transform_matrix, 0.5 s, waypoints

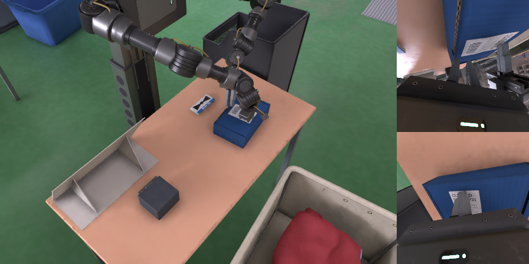R 609 64 89, -4 37 -93, 10 -92 -38, 0. L 495 51 104, 41 -66 -63, 88 11 46, 15. Base. Camera 1083 -856 1252, -41 47 -78, 76 65 -1
right matrix: 0.994 0.101 -0.043 0.609 0.110 -0.921 0.374 0.064 -0.002 -0.377 -0.926 0.089; gripper: 0.000
left matrix: 0.233 0.880 0.413 0.495 0.745 0.111 -0.657 0.051 -0.625 0.461 -0.630 0.104; gripper: 0.015
base: 0.000 0.000 0.000

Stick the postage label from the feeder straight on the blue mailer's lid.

right matrix: 0.994 0.099 -0.045 0.609 0.109 -0.921 0.373 0.064 -0.005 -0.376 -0.927 0.086
left matrix: 0.195 0.907 0.374 0.488 0.740 0.114 -0.663 0.050 -0.643 0.406 -0.649 0.109
